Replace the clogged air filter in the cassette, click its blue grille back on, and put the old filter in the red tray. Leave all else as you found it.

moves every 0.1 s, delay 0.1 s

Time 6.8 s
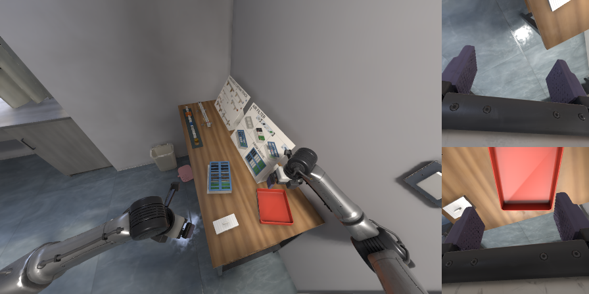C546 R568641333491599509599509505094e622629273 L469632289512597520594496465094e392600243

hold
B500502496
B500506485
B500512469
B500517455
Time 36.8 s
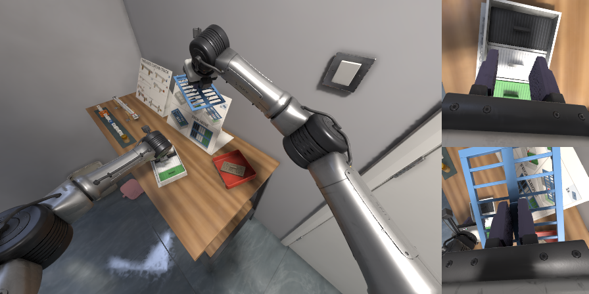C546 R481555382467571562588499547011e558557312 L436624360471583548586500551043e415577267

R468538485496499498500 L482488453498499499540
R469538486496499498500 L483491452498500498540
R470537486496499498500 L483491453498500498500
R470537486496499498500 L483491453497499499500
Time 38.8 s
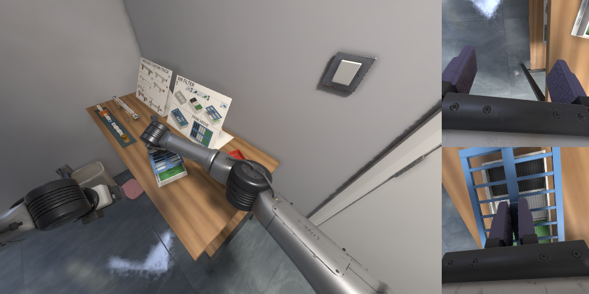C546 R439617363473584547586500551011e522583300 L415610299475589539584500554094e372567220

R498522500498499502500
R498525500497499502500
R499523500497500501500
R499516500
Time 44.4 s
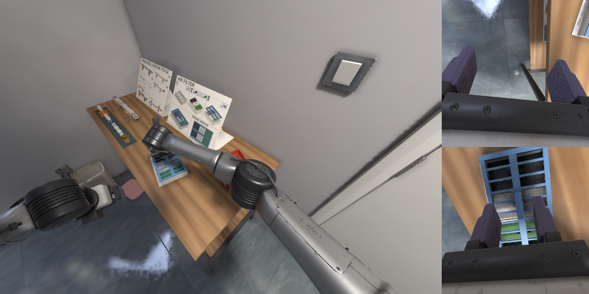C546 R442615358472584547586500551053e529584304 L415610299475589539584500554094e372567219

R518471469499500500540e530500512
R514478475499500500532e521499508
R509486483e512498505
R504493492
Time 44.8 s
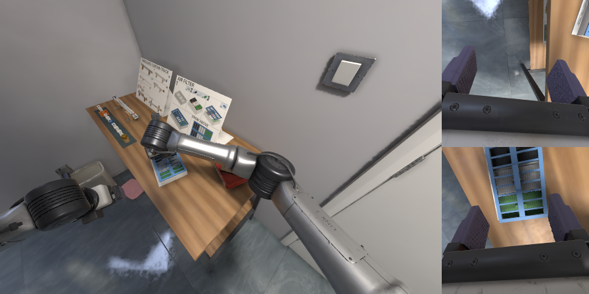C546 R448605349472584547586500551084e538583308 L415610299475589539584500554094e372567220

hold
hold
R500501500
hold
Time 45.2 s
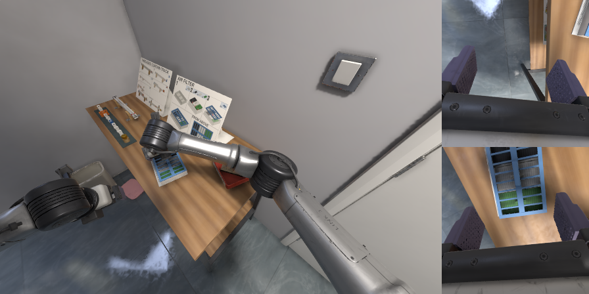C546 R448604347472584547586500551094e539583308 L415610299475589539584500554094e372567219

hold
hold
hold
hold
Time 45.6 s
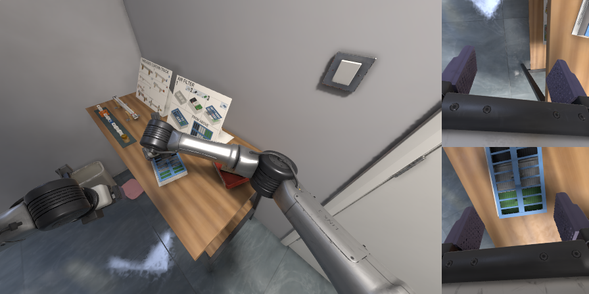C546 R449604347472584547586500551094e539583308 L415610299475589539584500554094e372567220

done
